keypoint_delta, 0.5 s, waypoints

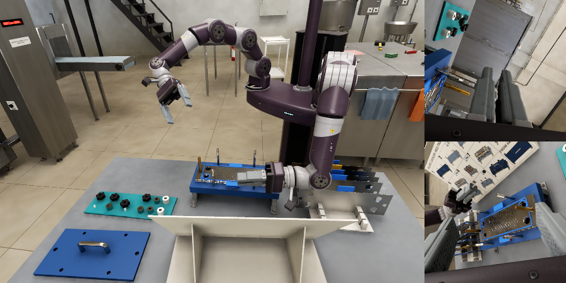R -137 353 788, 37 54 -76, -72 68 13, 93. L 67 482 561, -100 6 6, -7 -97 -25, 9. Base. Camera 651, -2 52 85, 100 4 0

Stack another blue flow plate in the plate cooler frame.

R500500500503497499497503500 L524462533539538360525534388 B500500499
